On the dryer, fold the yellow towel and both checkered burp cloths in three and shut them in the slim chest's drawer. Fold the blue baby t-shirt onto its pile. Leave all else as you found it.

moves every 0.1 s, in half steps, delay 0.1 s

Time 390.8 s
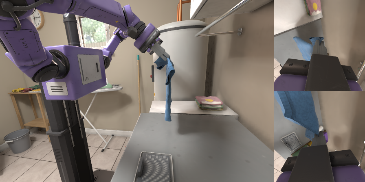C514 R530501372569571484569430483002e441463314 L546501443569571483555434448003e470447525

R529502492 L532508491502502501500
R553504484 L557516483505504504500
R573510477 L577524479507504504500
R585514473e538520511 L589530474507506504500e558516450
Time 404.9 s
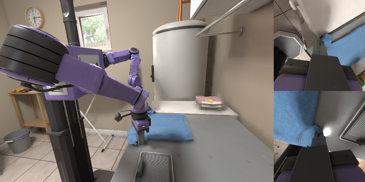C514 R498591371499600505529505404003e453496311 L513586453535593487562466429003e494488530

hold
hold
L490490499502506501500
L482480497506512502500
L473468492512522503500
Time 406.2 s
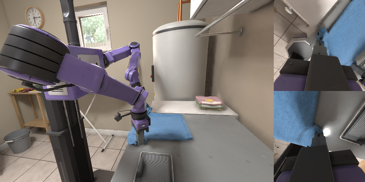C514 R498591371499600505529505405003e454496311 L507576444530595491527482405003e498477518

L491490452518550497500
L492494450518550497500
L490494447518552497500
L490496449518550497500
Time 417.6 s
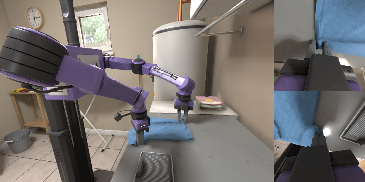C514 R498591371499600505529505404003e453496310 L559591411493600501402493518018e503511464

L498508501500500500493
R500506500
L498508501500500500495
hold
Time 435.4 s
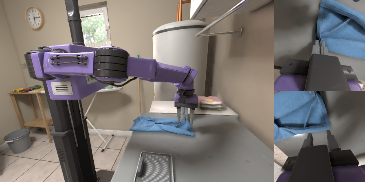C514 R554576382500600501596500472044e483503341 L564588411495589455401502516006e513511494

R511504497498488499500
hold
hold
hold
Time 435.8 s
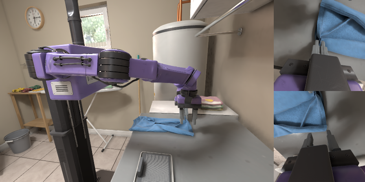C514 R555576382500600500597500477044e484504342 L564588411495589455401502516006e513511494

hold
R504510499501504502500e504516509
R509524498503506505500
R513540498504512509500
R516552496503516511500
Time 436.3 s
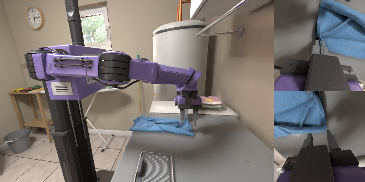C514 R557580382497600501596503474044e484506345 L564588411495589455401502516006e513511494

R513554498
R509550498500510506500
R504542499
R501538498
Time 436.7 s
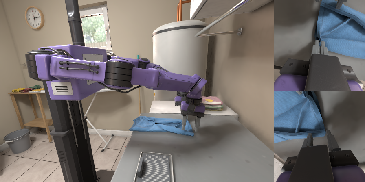C514 R558587382493600502595507469044e486511352 L564588411494589455401502516006e513511494

R501532498
R501528498
R500520500
R502512501501500498493
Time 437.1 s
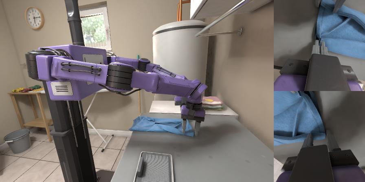C514 R558591381493600502595507469040e486513354 L564588411495589455401502516006e513511494

R499506502
R498504501500500500492
hold
R498504501500500500495
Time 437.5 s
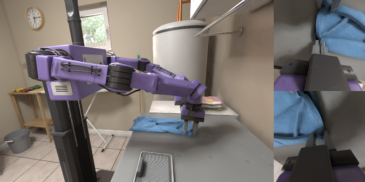C514 R558591382494600502595507469029e486514354 L564588411495589455401502516006e513511494

hold
R496502501500500500493
L500500500
R496504499500500500494
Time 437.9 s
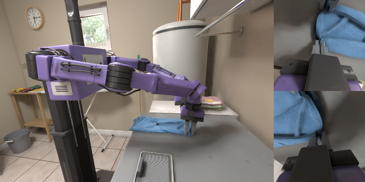C514 R558591382494600502595507469018e485513353 L563588411495589455401502516006e513511494

R496504499
R496504499500500500495
R496502501
R496504501
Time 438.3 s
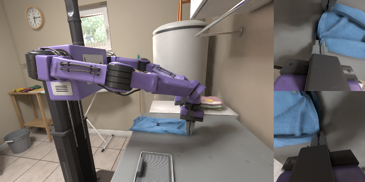C514 R557591382494600502595507469007e485513352 L563588411495589455401502516006e513511494

R496504501
R496504501
R496504501
hold
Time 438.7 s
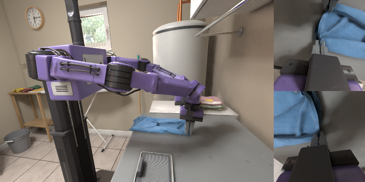C514 R557591382494600502595507469007e485513351 L564588411495589455401502516006e513511494

hold
hold
R498492499500498494500 L500492500505502497500
R500476500500496487500e491486458 L500482500512502495500
R498456499500494479500 L496466501522504490500
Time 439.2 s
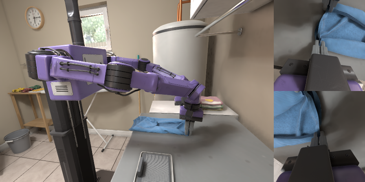C514 R557591382495600502595506469007e485512349 L564587411495589456401502516006e514510494

R496438501500492473500 L493454502527506485500
R485428502502492471500 L484444504526506481500
R474426505504492472500 L477438508521504477500e502436515
R460430509505490474500 L463438512515504475500e497432530
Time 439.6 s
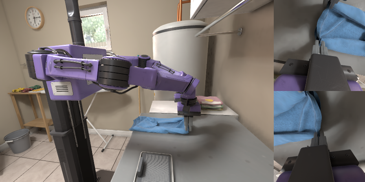C514 R556582382508600502596493473006e482505337 L562581411501594467402507519006e514501493

R450434513505490474500 L452440515514502475500e493432538
R446440515505490474500 L445444517510502474500
R441446516503492474500e455472433 L439448516508500473500
R437452517501494473500e457474442 L437454517504500472500
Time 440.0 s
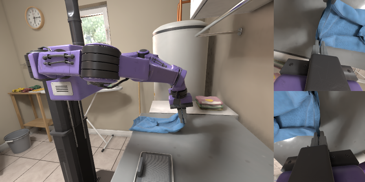C514 R548571384523597506595479477006e475499325 L555571413515595474405521521006e513491500

R432458518500496473500e459480448 L433458516502500471500
R430464519500498473500 L430464517502498471500
R428470519500498473500 L428470519500498471500e481450528
R425482520497498474500 L425482520500498473500e484466527
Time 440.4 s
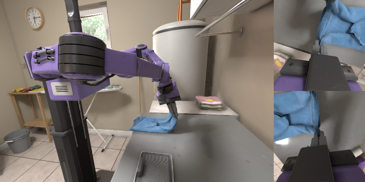C514 R539566386535593506592467479006e469496318 L546566416527593475408533521006e510482505

R426490518495500474500 L426490518498500472500
R425496520495500474500 L424496518495500474500
R425502522495500474500 L424500518493500473500
R423506521493500473500 L424506519493500473500
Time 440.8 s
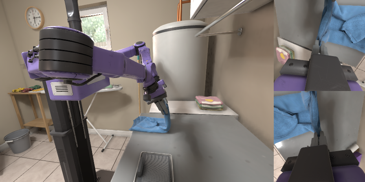C514 R527564390549587505586452480006e465495314 L533564419542587474414548520006e508479508

R425510520493500473500e495516494 L424508518493500473500e501510502
R426514518493500475500e500524500 L426514518495500474500e507518496
R429520517495500476500 L429520517495500476500
R430526517495500476500 L431528515495500476500
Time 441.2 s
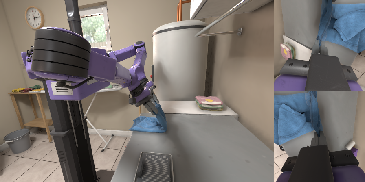C514 R517565392559580502579442482006e464498313 L523565421552580472421558519006e509480508

R432536518495500476500 L433536514494500477500
R437542517495500476500 L435542515492500477500
R439546518494500477500 L438546513494500477500
R444550515494500477500e517572528 L440550514494500477500
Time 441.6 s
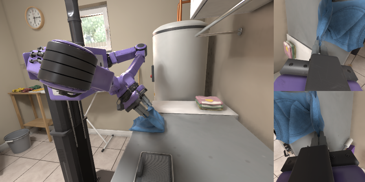C514 R507571394569572500571432483006e467504316 L514571423562573470428568517006e512487503

R446552515495498480500 L445552511495500480500
R455550512496498484500 L454550509494500484500
R464542508497500489500 L464542508495500488500
R477528506498500493500 L478528504
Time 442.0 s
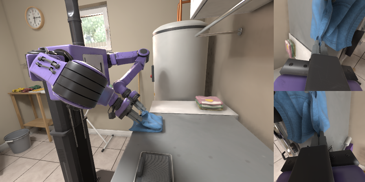C514 R499578396576565499564425485006e469514320 L506578425569565468435575515006e514498496

L487516502499500496500
hold
hold
L500500500
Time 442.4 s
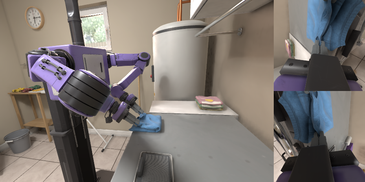C514 R497581397577564498563424485006e469517321 L503581425570563468437577514006e514501494

hold
hold
R500504500501500498500 L499502502
R498506501499500496500 L499506502499500498500e499514504
R496512501498500493500 L499512502500500494500
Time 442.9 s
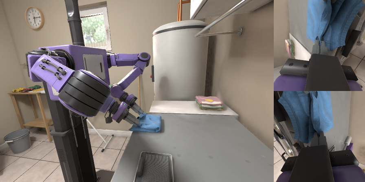C514 R497581397578563498562423485006e469517321 L503581426570563467438577514006e514502494

R493516502498500493500 L499514502498500491500
R495516503498500493500 L499516502
R495512503500500494500 L500512500498500493500
R498508501499500496500 L500510500
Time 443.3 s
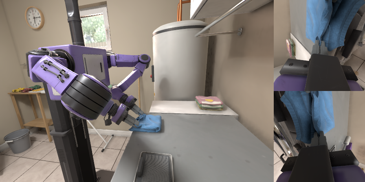C514 R496583397580560497559421486006e469520322 L503583426573560467440579514006e514505494

hold
hold
L500500500
hold
hold
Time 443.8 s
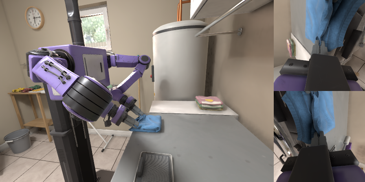C514 R496584397580559497559420486006e469521323 L504584426573559467441580513006e514506493

R499498502 L500498500500500500496
R499496502500500500511 L498496501500500500510
R498492501499500502500 L498492501501500502500
R498490501501500502505 L496490501501500502506
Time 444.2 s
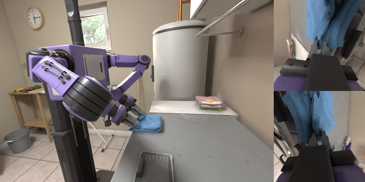C514 R496583397580560497559420486022e469521323 L503583426573560467441580514022e514506494

R498490499 L496490501
R498492499501500502500 L498490501
R498494499
L500496500
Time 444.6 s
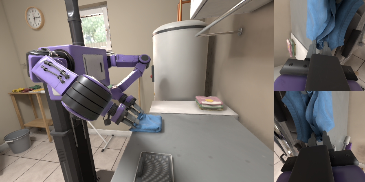C514 R495582397580561498560421486022e469520322 L503582426573560467440579514022e514505494

hold
hold
hold
B496500500
B484500500
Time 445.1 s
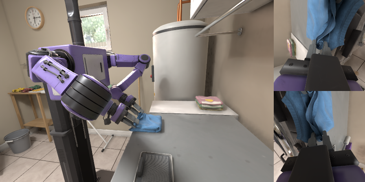C514 R495582397579561498560421486022e469520322 L503582426573561467440579514022e514505494

B468500500
L491496502500500500500 B453500500
B445500500
B444500500
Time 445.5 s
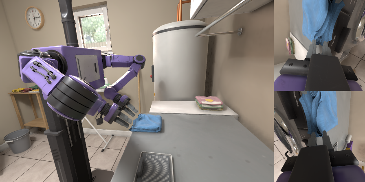C514 R479582401579561498560421486022e453519325 L487582430572561467440579514022e498505498

B452500500
B465500500
B483500500
hold
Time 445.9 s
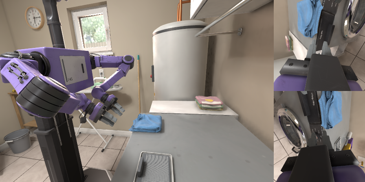C514 R464582404580560497560421486022e438520329 L471581433573560467440579514022e483505501

hold
hold
hold
hold
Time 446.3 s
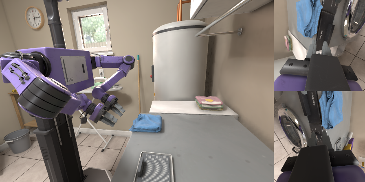C514 R465582404579561498560421486022e439520329 L472582433572561467440579514022e484505501

hold
hold
hold
hold
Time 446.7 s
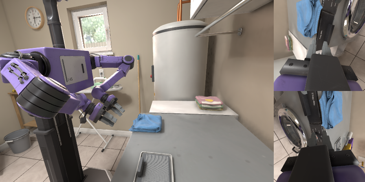C514 R465582404579561498560421486022e439520329 L473582433572561467440579514022e484505501

hold
R513490498500500506507 L513490500502500507507
R529480494502500513521 L528480496504500514520
R553466490505500524500 L552466492505500524500
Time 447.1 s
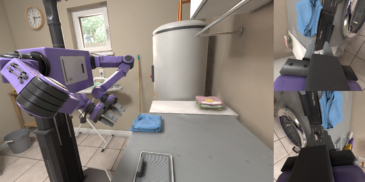C514 R467581404577563498563423486043e439517328 L475581433570564468437576515042e484502502

R570456487509500534513 L567458490507500533514
R581452486510500538500e486406469 L577452487510500538500
R583452487511500541514 L579452485509500542514e471400558
R581458488512500543500 L578458483509500542500e472420552
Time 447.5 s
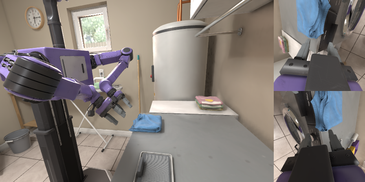C514 R477575402566575500574435483070e438504324 L484575431559576472426565518070e481485509

R579466487512500543511 L578466483508500544511e475440536
R577476487512500543500 L576476482508500544500e482456518
R575486486512500543504 L574486482508500544504e491470502
R575496484512500543500 L575496480508500544500e500488487
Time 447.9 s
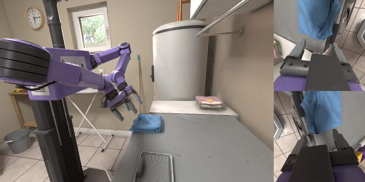C514 R490571399545589505588457480085e437497322 L497571429538589476412543520085e478478513

R578504483512500543505 L575504480508500544504e508508479
R577512485513500541500 L576512481508500544500
R573518484513500541504 L573518479508502544505
R562524487513500541500 L561524484508502544500
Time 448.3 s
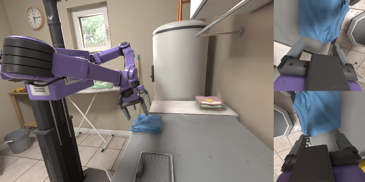C514 R502573397524597510595479478094e440496326 L509573426517597481405521522094e480480509

R549528489511500541500 L548528487509502542500
R531536492509500534500 L530538490506500535500
R520544497507500525500e522536531 L517546492505500524500
R509548498e511538518 L507550496504500516500
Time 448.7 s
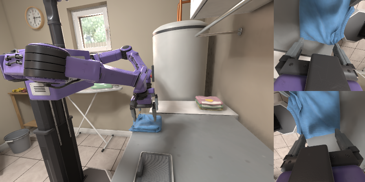C514 R507578396508599514597496477094e445500332 L514578425500599484403504522094e483487503

R502550499504500509500 L502548499
R500544500 L500544500501500504500
R500536500 L499536502
R500528500 L499528502
